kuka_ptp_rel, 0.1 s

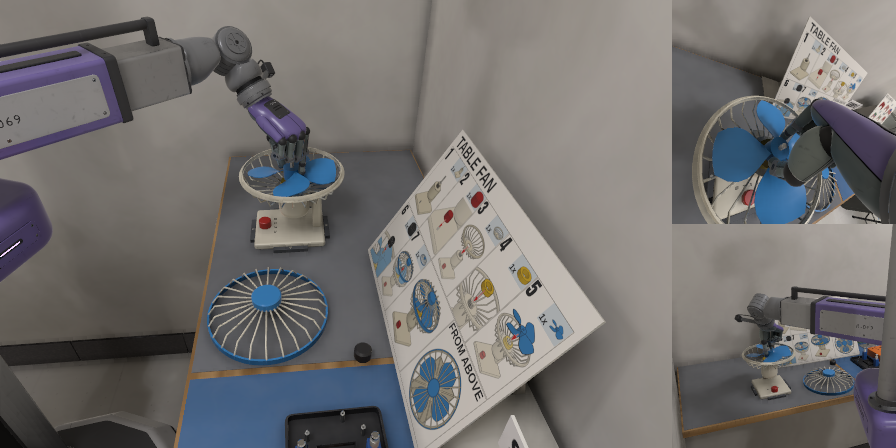R joints -61 90 86 -36 -82 78, 437 483 162, 0 0 -100, 97 -25 0, 13, tips 15 24 122, 15 71 123, 7 32 70, -7 29 64, -17 31 56. Torso joints 709. Camera 718 -220 596, -21 77 -61, 96 27 1

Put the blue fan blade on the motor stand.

PTP_REL {A1 1.03, A2 1.22, A3 -4.4, A4 0.48, A5 0.02, A6 -3.13}
GRIP(21.6)
SET_thumb({thumb_x 0.0, thumb_y -2.4, thumb_z 0.0})
SET_index({index_x 0.0, index_y 2.7, index_z 0.0})
SET_middle({middle_x 0.1, middle_y 0.6, middle_z 4.3})
SET_ring({ring_x 0.0, ring_y 0.0, ring_z 1.7})
SET_little({little_x -0.7, little_y 0.5, little_z 2.4})
